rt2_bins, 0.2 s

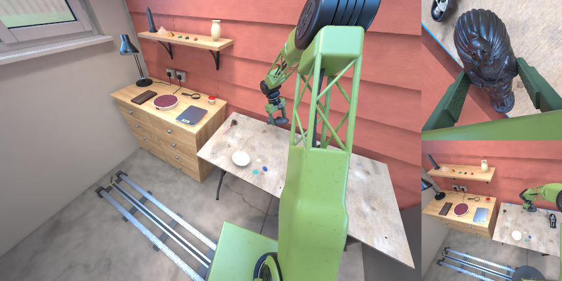R 840 50 908, -11 -49 -87, -64 70 -32, 74. Base. Camera 15 222 1488, 64 23 -73, 34 -94 0

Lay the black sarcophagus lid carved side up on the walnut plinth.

0 128 132 130 144 113 112 94 128 128 128
